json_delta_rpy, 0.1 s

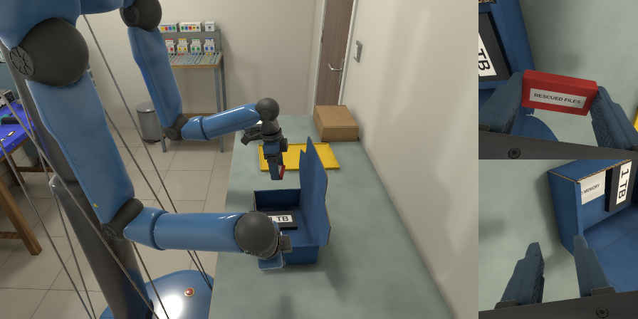R 470 -206 135, 22 50 -84, -13 87 48, 34. L 475 163 123, 17 -2 -99, 18 98 1, 71. Base. Camera 440 -715 745, -9 83 -55, 100 8 -3

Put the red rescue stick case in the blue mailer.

{"left": {"position": {"x": 5.8, "y": -22.3, "z": -0.1}, "rotation": {"roll": -0.1, "pitch": 0.0, "yaw": 1.8}, "grip": 0.72}}
